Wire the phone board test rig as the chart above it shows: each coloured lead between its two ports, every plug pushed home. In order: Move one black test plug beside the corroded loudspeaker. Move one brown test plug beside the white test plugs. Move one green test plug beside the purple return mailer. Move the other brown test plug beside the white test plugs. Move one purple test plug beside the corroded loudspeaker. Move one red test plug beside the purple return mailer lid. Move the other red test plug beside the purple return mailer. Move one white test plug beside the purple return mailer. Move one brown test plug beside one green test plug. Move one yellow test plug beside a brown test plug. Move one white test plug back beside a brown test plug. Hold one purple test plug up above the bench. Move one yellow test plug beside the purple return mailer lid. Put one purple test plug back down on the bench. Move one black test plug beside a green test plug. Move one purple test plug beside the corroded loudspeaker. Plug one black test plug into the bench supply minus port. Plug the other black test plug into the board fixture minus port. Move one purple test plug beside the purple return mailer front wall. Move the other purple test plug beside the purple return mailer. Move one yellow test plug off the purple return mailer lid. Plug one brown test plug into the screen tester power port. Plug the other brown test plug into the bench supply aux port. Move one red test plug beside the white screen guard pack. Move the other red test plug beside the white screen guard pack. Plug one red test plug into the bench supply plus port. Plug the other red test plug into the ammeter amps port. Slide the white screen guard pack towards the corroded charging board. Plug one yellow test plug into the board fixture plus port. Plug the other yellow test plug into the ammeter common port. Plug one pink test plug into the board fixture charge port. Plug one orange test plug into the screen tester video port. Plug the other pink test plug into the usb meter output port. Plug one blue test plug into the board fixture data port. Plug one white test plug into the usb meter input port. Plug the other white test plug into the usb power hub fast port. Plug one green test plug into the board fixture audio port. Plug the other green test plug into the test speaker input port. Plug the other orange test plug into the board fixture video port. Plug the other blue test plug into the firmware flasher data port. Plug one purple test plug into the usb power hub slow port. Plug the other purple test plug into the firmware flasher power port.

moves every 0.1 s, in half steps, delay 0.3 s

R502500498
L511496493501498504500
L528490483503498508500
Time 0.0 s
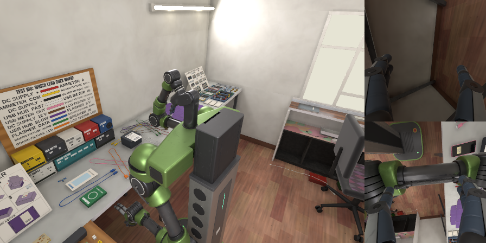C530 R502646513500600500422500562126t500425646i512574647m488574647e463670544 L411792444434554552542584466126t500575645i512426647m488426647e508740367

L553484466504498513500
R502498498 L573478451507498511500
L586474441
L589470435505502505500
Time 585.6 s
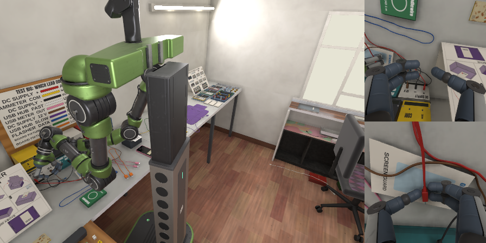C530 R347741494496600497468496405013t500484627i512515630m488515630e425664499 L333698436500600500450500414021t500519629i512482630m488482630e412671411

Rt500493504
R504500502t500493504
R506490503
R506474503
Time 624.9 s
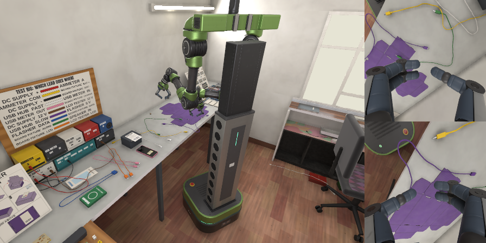C530 R531715636470595507405471495030t500476629i512523631m488524631e615650613 L464675640500600500400500494020t500519629i512482631m488482631e517649569

R471526442481592471500t500502499i500498499m500498499
R471526446483586472500t500503499i500497499m500497499
R468526450485580476500t500501500i500499500m500499500
R467528455488574482500t500502500i500498500m500498500
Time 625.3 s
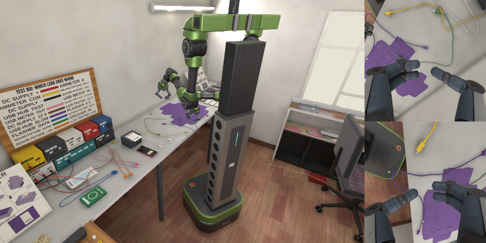C530 R525721626480597512416477549024t500479629i512520630m488521630e605649614 L463675640500600500400500494020t500519629i512482631m488482631e517649569

R469528462492564487500t500500501i500500501m500500501
R476532469495550491500
R483532476499536496500t500499501
R492524485500522500500
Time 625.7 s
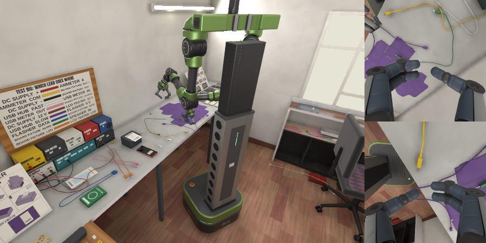C530 R520725617500600509445493584020t500481629i512518630m488519630e593646615 L463675640500600500400500494020t500519629i512482631m488482631e517649569

hold
R500504498500504502500
hold
hold
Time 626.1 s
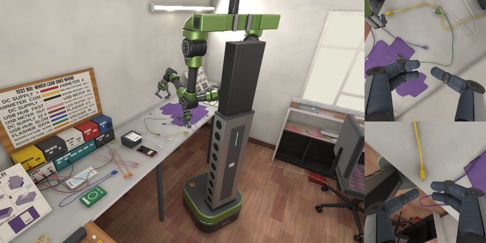C530 R516730613506600506467496594020t500481629i512518631m488519631e588644616 L463675640500600500400500494020t500519629i512482631m488482631e517649569

hold
hold
R493514495
R483528490
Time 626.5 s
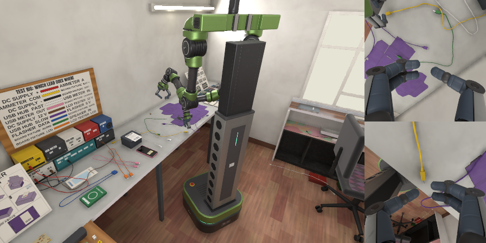C530 R516731613505600506469496595020t500480630i512518631m488519631e588644616 L463675640500600500400500494020t500519629i512482631m488482631e517649569

R477544487
R477552489
R485550492
R493542495
R500534498
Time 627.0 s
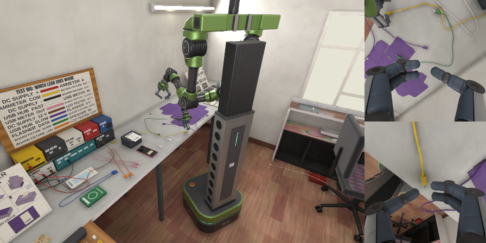C530 R514735612505600506469496595020t500480630i512518631m488519631e583643616 L463675640500600500400500494020t500519629i512482631m488482631e517649569

R502526498
R504518501
hold
Rt500498503
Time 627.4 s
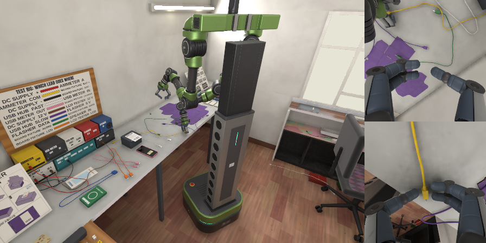C530 R511743611506600506469496595020t500481629i512518631m488519631e575639616 L463675640500600500400500494020t500519629i512482631m488482631e517649569

Ri500501501
R504512502t500497504
hold
Rt500501503i500496501m500495500
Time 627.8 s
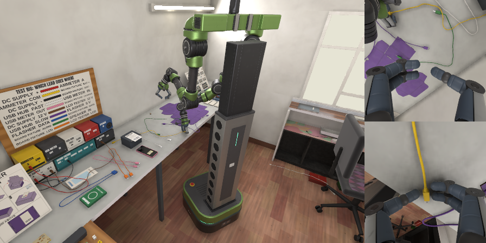C530 R511743610505600505468497595019t500482627i512518630m488519631e573638617 L464675640500600500400500494020t500519629i512482631m488482631e517649569

Rt500502503
Ri500496501m500495500
Rt500502503i500496501m500495500
Rt500502503i500496501m500495500
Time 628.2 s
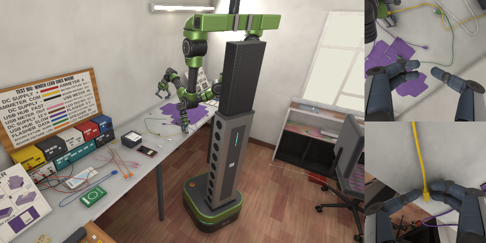C530 R511743610505600505468497595017t500483627i512517630m488517631e574638617 L464675640500600500400500494020t500519629i512482631m488482631e517649569

Ri500496501m500495500
Rt500499503i500496501m500499500
Rt500496503i500496501m500501500
Rt500499501i500499500m500498499
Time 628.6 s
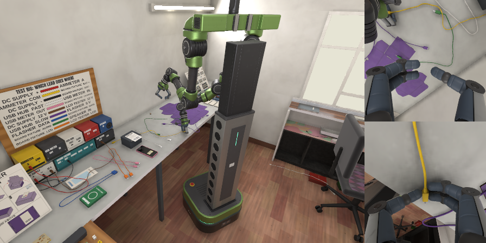C530 R511743610505600505469497595008t500487627i512512630m488511631e573638617 L464675640500600500400500494020t500519629i512482631m488482631e517649569

Rt500502500i500498499m500495498
Rt500506498i500497498m500493496
Ri500496498
hold
